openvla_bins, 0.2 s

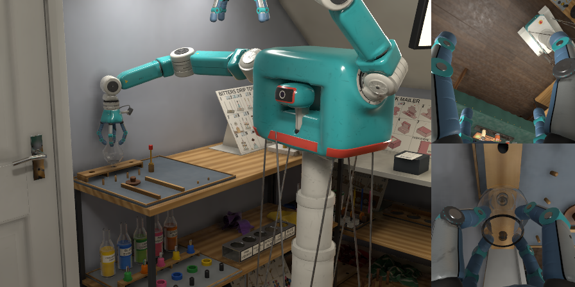R -387 -6 2145, -1 97 23, 5 23 -97, 42, tips 0 -28 123, 28 0 123, 0 27 123, -28 0 123. L 56 -282 1264, 0 97 24, -58 -19 79, 126, tips 0 73 123, 73 0 123, 0 -73 123, -73 0 123. Base. Camera 1493, 0 -97 -24

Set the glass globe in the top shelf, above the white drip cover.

130 101 119 128 126 127 55 128 128 128 128 128 128 128 128 128 128 128 128 128 128 128 128 128 128 255 128 128 128 128 128 128 128 128 128 128 128 128 128 128 128
